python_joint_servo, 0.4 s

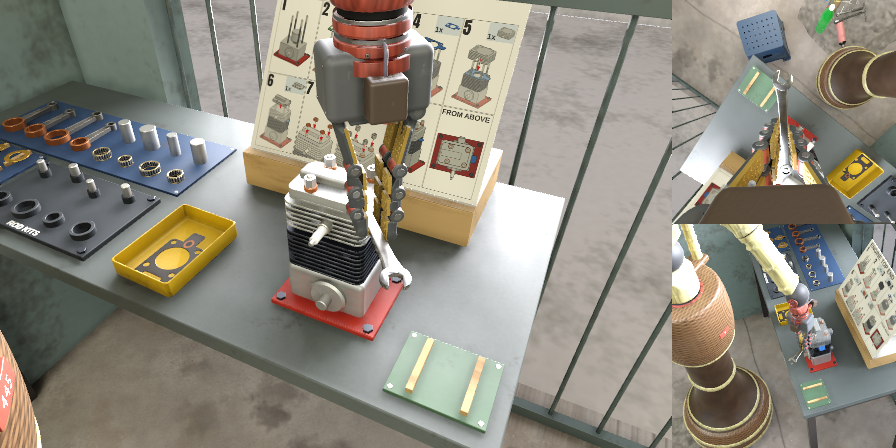R joints -6 17 40 93 -2 28 103, 566 55 224, 3 -1 -100, -100 9 -3, 12. Torso joints 408. Camera 403 -329 542, 24 75 -62, 95 -31 -1
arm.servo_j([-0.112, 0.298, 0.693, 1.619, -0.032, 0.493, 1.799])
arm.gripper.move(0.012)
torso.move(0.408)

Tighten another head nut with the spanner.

arm.servo_j([-0.110, 0.289, 0.696, 1.636, 0.003, 0.509, 1.879])
arm.gripper.move(0.000)
